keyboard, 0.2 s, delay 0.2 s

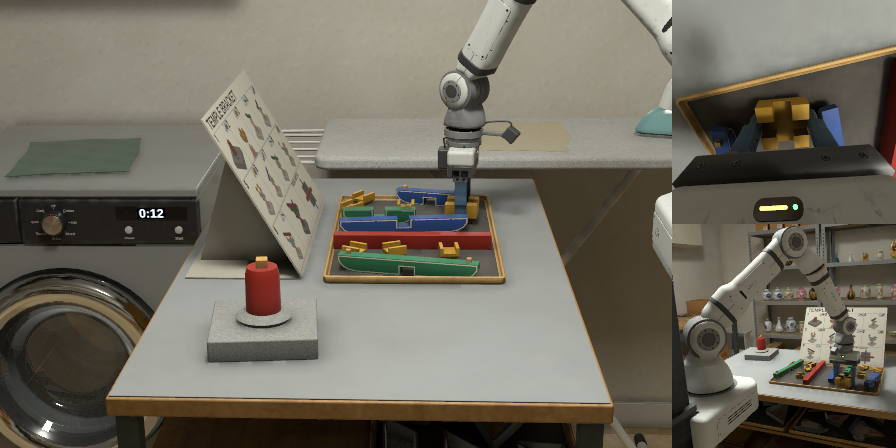R 221 619 1966, 0 100 0, -20 0 -98, 58. Base. Camera 648, -1 31 95, 100 2 0

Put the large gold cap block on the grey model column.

> a6 r28 s10 x5
